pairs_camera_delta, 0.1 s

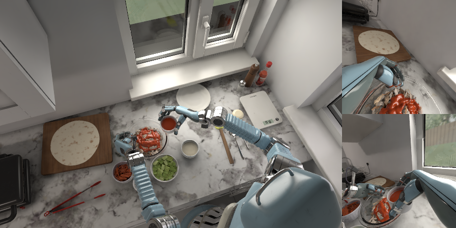R -12 50 1137, -55 75 37, -73 -64 24, 83, tips 16 36 129, 25 136 127, 6 135 128, -11 132 122, -28 131 106. L -212 107 1215, 43 -42 80, 89 2 -46, 1, tips 16 -81 124, 25 -97 126, 7 -101 127, -11 -101 122, -28 -99 106. Camera 1194, 1 -47 -88

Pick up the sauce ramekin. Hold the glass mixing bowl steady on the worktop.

R: position x=-37 y=-16 z=+9 rotation rx=+4.2 ry=+1.6 rz=-2.8 grip=-15 thumb thumb_x=+0 thumb_y=+10 thumb_z=+1 index index_x=-1 index_y=-11 index_z=+0 middle middle_x=+0 middle_y=-6 middle_z=+0 ring ring_x=+0 ring_y=-2 ring_z=+0 | L: position x=+0 y=+0 z=-1 rotation rx=+0.1 ry=+0.2 rz=+0.1 grip=-1 thumb thumb_x=+1 thumb_y=-6 thumb_z=-3 index index_x=-1 index_y=+5 index_z=-1 middle middle_x=+0 middle_y=+3 middle_z=+0 ring ring_x=+0 ring_y=+0 ring_z=+0 little little_x=+0 little_y=+0 little_z=+0
